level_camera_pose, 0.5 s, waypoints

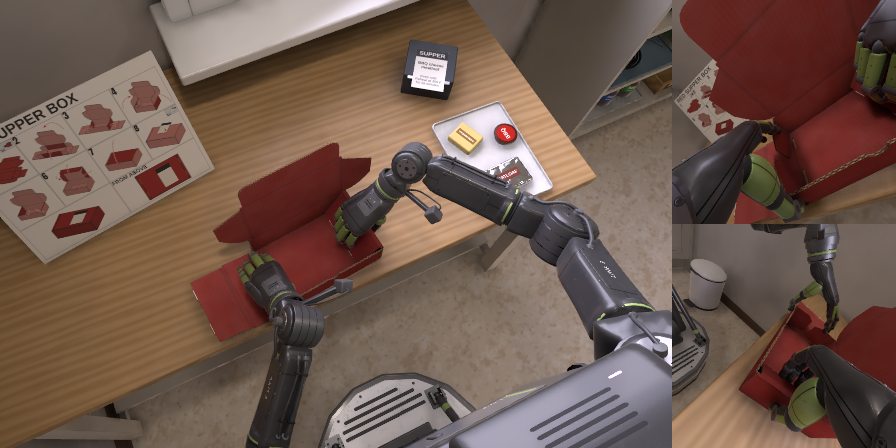R 62 1061 408, -3 100 -2, -84 -4 -55, 38, tips 15 21 124, 21 72 124, 4 75 125, -12 72 122, -28 74 109. L -112 1041 290, -8 99 10, 54 13 -83, 96, tips 13 3 123, 22 -115 120, 6 -126 120, -14 -118 117, -31 -110 98. Base. Camera 1885, 1 92 38, 100 -1 0
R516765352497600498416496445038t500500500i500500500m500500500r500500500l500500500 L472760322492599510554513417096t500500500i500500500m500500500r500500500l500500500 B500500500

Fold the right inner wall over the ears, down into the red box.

R516770352500600500420500440041t499498500i500502501m500501500r500499500l500499500 L472761322493599508554510417094t501498500m500509503
